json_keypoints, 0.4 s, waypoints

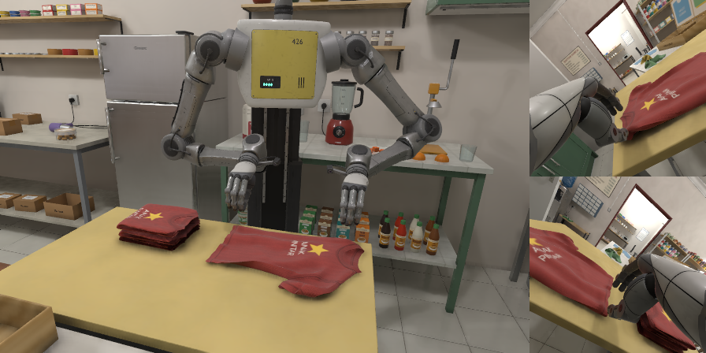R 344 -142 78, 39 -14 -91, 86 -31 41, 36, tips 14 25 134, 25 77 135, 7 77 135, -11 78 131. L 449 151 79, 44 -16 -88, -83 30 -47, 36, tips 14 -25 134, 25 -77 135, 6 -76 135, -11 -77 131. Base. Camera 1266 -140 472, -95 7 -31, 7 100 2
{"right": {"points": [297.6, -125.1, 187.9, 319.9, -133.0, 67.0, 367.9, -150.0, 89.8], "thumb": [14.4, 25.0, 134.0], "index": [24.6, 76.8, 135.1], "middle": [6.7, 77.1, 135.3], "ring": [-11.2, 77.6, 131.3]}, "left": {"points": [395.9, 170.2, 185.3, 425.7, 159.5, 66.3, 471.9, 142.9, 92.3], "thumb": [14.4, -24.9, 133.9], "index": [24.5, -77.0, 135.2], "middle": [6.5, -76.5, 135.1], "ring": [-11.2, -77.0, 131.5]}, "base": [0.0, 0.0, 0.000]}

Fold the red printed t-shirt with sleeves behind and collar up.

{"right": {"points": [385.8, -156.5, 235.8, 371.9, -151.1, 113.5, 424.2, -169.9, 119.5], "thumb": [14.2, 25.1, 133.9], "index": [24.3, 77.1, 135.2], "middle": [6.7, 77.4, 135.2]}, "left": {"points": [483.8, 129.9, 236.5, 473.6, 134.2, 113.7, 525.9, 115.7, 121.5], "thumb": [14.2, -25.0, 133.8], "index": [24.4, -77.1, 135.6], "middle": [6.5, -76.9, 135.2], "ring": [-11.2, -77.2, 131.5]}, "base": [-0.1, 0.0, 0.000]}
